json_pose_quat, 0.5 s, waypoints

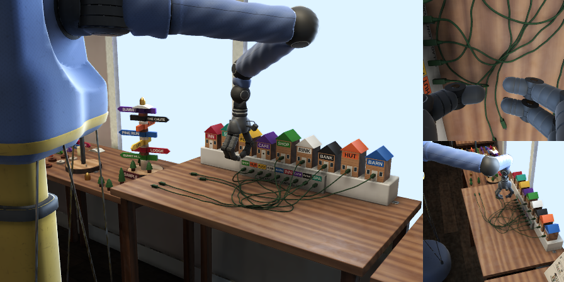R 706 -456 123, 1 2 -100, -88 48 0, 21, tips 0 -22 159, 15 21 160, -15 21 160. Base. Camera -1039 -843 649, 93 27 -25, 28 -96 0
{"arm": {"position": [0.706, -0.456, 0.123], "rotation": [0.007, -0.512, 0.859, 0.006], "gripper": 0.021, "thumb": [0.000, -0.022, 0.159], "index": [0.015, 0.021, 0.160], "middle": [-0.015, 0.021, 0.160]}, "base": [0.000, 0.000, 0.000]}

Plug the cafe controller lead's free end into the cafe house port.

{"arm": {"position": [0.747, -0.304, 0.036], "rotation": [0.013, -0.701, 0.713, 0.015]}}
